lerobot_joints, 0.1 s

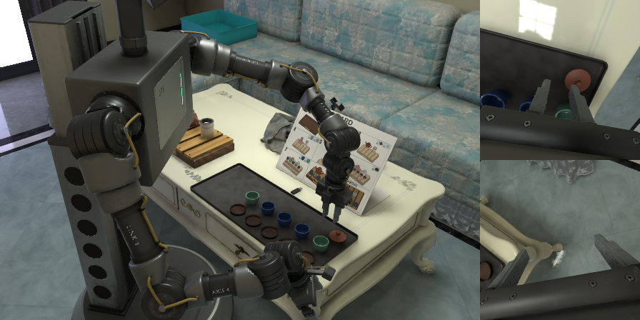R joints 19 16 -17 95 -61 -67 75, 559 -188 547, 47 14 -87, 13 -99 -9, 110. L joints 75 17 -112 65 -61 -2 14, 573 207 526, 0 0 -100, 82 -58 -1, 32. Torso joints 545. Base. Camera 522 -1007 1505, -17 82 -54, 98 21 0
{"right_j1.pos": 19.0, "right_j2.pos": 15.7, "right_j3.pos": -16.7, "right_j4.pos": 95.1, "right_j5.pos": -60.5, "right_j6.pos": -67.2, "right_j7.pos": 74.7, "right_grip.pos": 100, "left_j1.pos": 75.5, "left_j2.pos": 17.3, "left_j3.pos": -111.8, "left_j4.pos": 64.9, "left_j5.pos": -61.0, "left_j6.pos": -2.0, "left_j7.pos": 14.4, "left_grip.pos": 29, "t1.pos": 544.7, "forward.pos": 0.0, "left.pos": 0.0, "turn_left.pos": 0.0}

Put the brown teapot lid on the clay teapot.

{"right_j1.pos": 19.0, "right_j2.pos": 15.6, "right_j3.pos": -16.6, "right_j4.pos": 95.2, "right_j5.pos": -60.6, "right_j6.pos": -67.2, "right_j7.pos": 74.7, "right_grip.pos": 100, "left_j1.pos": 74.8, "left_j2.pos": 10.3, "left_j3.pos": -113.0, "left_j4.pos": 52.4, "left_j5.pos": -60.8, "left_j6.pos": 2.9, "left_j7.pos": 9.9, "left_grip.pos": 28, "t1.pos": 544.7, "forward.pos": 0.0, "left.pos": 0.1, "turn_left.pos": 0.0}
